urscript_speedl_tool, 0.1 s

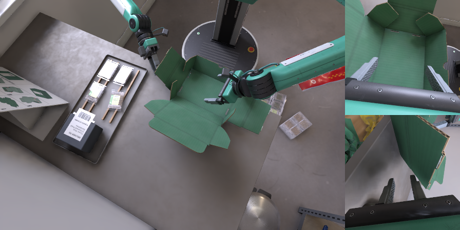R -116 751 447, 32 37 -87, 39 -89 -24, 35. L 115 736 350, -55 77 33, 50 -1 87, 108. Base. Camera 1588, -7 95 31, 100 7 0

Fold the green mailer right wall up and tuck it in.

speedl(in_tool([0.000, 0.000, 0.000, 0.00, 0.00, 0.00]), a=5) # right
rq_move(174) # right
speedl(in_tool([-0.025, -0.025, -0.166, 0.05, 1.14, 0.04]), a=5) # left
rq_move(5) # left
set_base([0.000, 0.000, 0.00])
